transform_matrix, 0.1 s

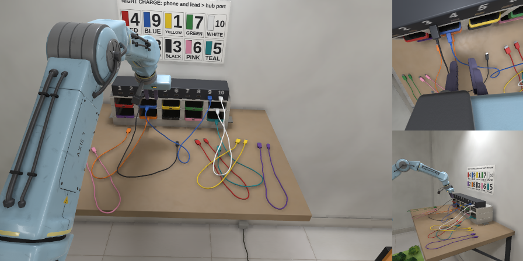R 743 188 179, 36 15 -92, 37 -93 0, 19. Camera 15 -242 609, 78 27 -56, 36 -93 5
matrix: 0.853 0.375 0.364 0.743 0.345 -0.927 0.147 0.188 0.393 0.000 -0.920 0.179; gripper: 0.019

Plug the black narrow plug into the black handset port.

matrix: 0.876 0.382 0.293 0.724 0.362 -0.924 0.123 0.144 0.318 -0.001 -0.948 0.174
